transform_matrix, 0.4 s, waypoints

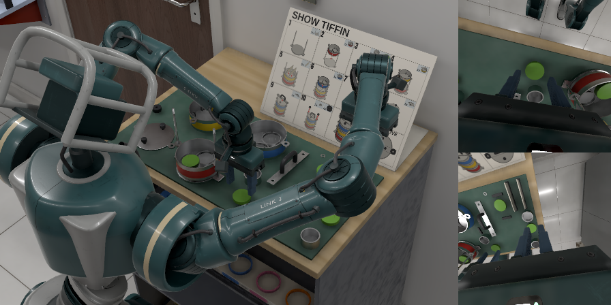R 517 -331 199, 1 0 -100, 0 -100 0, 16. L 371 -91 61, 0 0 -100, 1 100 0, 55. Base. Camera -457 -809 1177, 55 49 -68, 63 -77 -6
right matrix: 1.000 -0.003 0.007 0.517 -0.003 -1.000 -0.004 -0.331 0.007 0.004 -1.000 0.199; gripper: 0.016
left matrix: -1.000 0.007 0.002 0.371 0.007 1.000 -0.004 -0.091 -0.002 -0.004 -1.000 0.061; gripper: 0.055
base: 0.000 0.000 0.000

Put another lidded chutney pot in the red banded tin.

left matrix: -1.000 0.008 -0.001 0.370 0.008 1.000 -0.002 -0.091 0.001 -0.002 -1.000 0.024
